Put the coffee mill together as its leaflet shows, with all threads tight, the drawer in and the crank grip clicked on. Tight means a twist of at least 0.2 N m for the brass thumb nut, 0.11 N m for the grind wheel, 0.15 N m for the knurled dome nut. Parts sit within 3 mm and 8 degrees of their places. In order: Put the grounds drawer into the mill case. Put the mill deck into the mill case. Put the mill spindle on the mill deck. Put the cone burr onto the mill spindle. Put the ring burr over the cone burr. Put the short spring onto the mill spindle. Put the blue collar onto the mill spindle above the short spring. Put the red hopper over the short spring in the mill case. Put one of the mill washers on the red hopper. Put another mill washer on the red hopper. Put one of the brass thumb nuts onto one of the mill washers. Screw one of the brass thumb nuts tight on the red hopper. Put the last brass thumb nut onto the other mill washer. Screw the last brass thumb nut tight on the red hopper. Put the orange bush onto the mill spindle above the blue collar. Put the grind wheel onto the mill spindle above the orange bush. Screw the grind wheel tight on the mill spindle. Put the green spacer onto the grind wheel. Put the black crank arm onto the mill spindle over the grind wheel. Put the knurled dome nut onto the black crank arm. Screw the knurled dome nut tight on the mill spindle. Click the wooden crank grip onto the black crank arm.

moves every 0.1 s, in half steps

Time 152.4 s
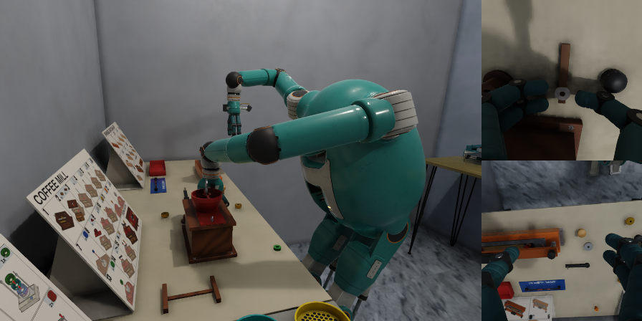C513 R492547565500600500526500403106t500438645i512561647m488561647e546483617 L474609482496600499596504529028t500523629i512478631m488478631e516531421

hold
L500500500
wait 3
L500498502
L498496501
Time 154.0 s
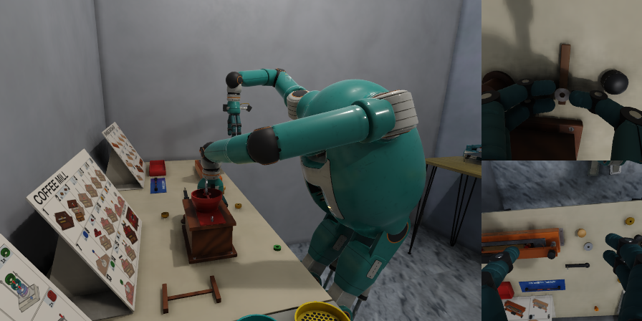C513 R492547565500600500526500403106t500438645i512561647m488561647e546483617 L474608483495600499596505529013t500517629i512486631m488486631e516532421

Lt500497500i500505500m500505500
Lt500496500i500505500m500505500
Lt500496500i500505500m500505500
Lt500501500i500505500m500505500
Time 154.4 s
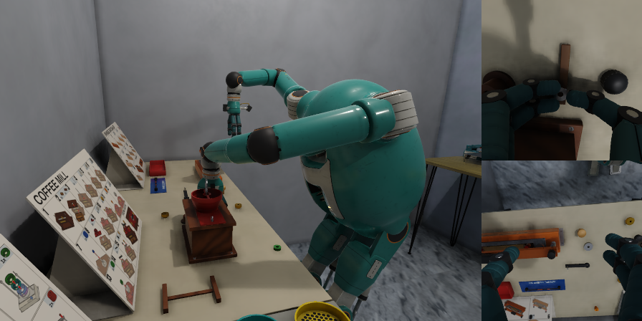C513 R492547565500600500526500403106t500438645i512561647m488561647e546483617 L474608483495600499596505529006t500514630i512491631m488491631e516532421

Li500505500m500505500
Lt500499499i500501499m500501499
Lt500495498i500501498m500501498
hold
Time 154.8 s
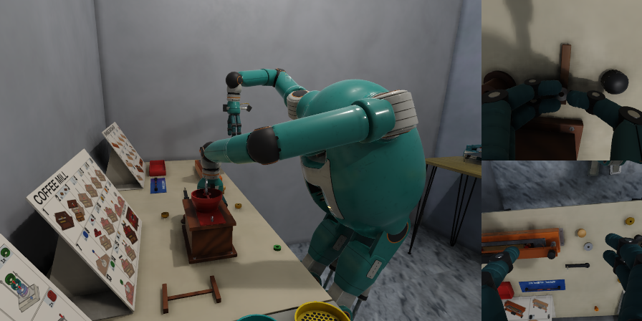C513 R492547565500600500526500403106t500438645i512561647m488561647e546483617 L474608483495600499596505529005t500514629i512491631m488491631e516532421

L502486500i500503498m500503498
L500458500
L499426498500496500500
L501400494500492500500
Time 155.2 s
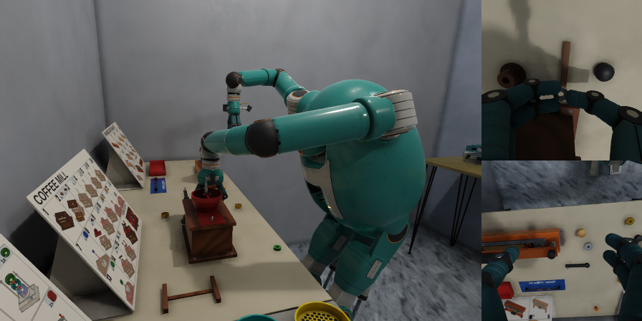C513 R492547565500600500526500403106t500438645i512561647m488561647e546483617 L474597482495600499595505531005t500513629i512491631m488491631e515527420

L502386490500484500500
L502384484500472500500
L503386472500454498500
L506394458500434498500
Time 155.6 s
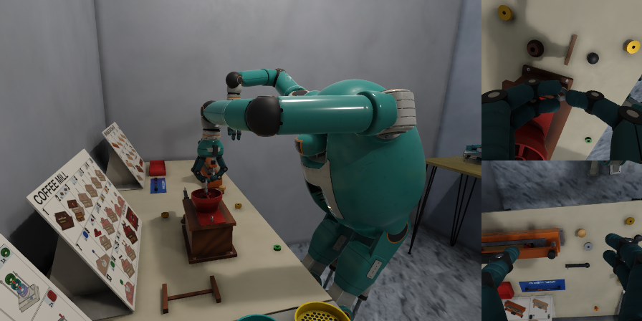C513 R492547565500600500526500403106t500438645i512561647m488561647e546483617 L475572477496600498583504555005t500513629i512491631m488491631e514513414

L508412450500420500500
L507436446500414500500
L507458444500408498500
L507476444500408498500
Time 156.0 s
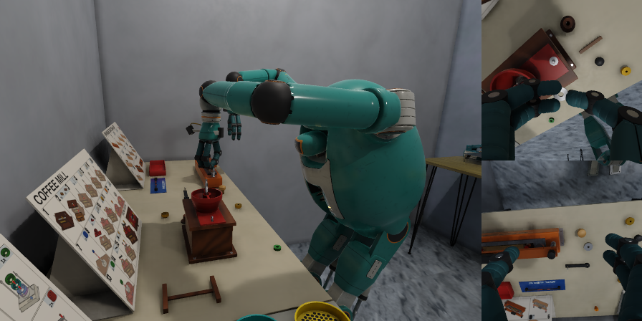C513 R492547565500600500526500403106t500438645i512561647m488561647e546483617 L477559466498600496532504595005t500513629i512491631m488491631e517505405

L507488444498408500500
L507492444498408500500
L508494442500408498500
L506494442500408498500
